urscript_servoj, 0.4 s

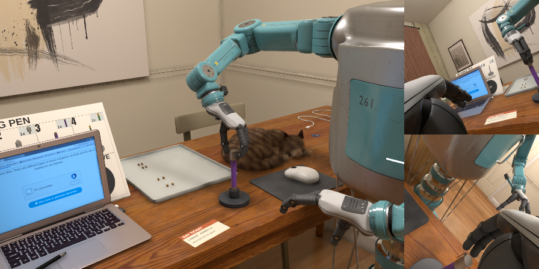R joints 97 83 -109 116 -60 65 94, 324 -316 154, 1 0 -100, -26 96 0, 33, tips 15 23 124, 24 71 125, 7 71 125. L joints 26 52 -67 124 -4 -8 62, 342 27 114, 12 -66 -74, -61 54 -58, 96, tips 15 12 123, 21 -106 124, 4 -106 125. Torso joints 298. Base. Camera 823 566 535, -40 -86 -31, -90 43 -4
servoj([1.6891, 1.4541, -1.8961, 2.0185, -1.0419, 1.1308, 1.6336]) # right
rq_move(167) # right
set_thumb([0.015, 0.023, 0.124]) # right
set_index([0.024, 0.071, 0.125]) # right
set_middle([0.007, 0.071, 0.125]) # right
servoj([0.4550, 0.9132, -1.1643, 2.1671, -0.0720, -0.1373, 1.0760]) # left
rq_move(0) # left
set_thumb([0.015, 0.012, 0.123]) # left
set_index([0.021, -0.106, 0.124]) # left
set_middle([0.004, -0.106, 0.125]) # left
set_torso([0.298])
set_base([0.000, 0.000, 0.0000])

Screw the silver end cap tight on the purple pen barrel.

servoj([1.7727, 1.1382, -1.9802, 1.9010, -1.0784, 1.5291, 1.0496]) # right
rq_move(168) # right
set_index([0.024, 0.070, 0.125]) # right
servoj([0.4574, 0.9155, -1.1653, 2.1722, -0.0706, -0.1409, 1.0767]) # left
set_torso([0.296])
set_base([0.000, 0.000, -0.0003])
